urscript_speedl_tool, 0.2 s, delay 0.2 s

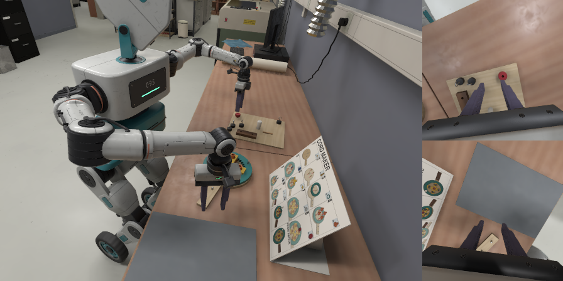R 55 619 493, 0 100 0, -99 0 -13, 52. L 211 635 1216, 1 100 -1, 37 1 93, 47. Base. Camera 730, 5 59 81, 100 -8 0

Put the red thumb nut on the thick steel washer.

speedl(in_tool([0.000, 0.000, 0.000, 0.00, 0.00, 0.00]), a=5) # right
rq_move(152) # right
speedl(in_tool([0.006, 0.029, 0.087, 0.00, 0.02, -0.02]), a=5) # left
rq_move(162) # left
set_base([0.000, 0.000, 0.00])
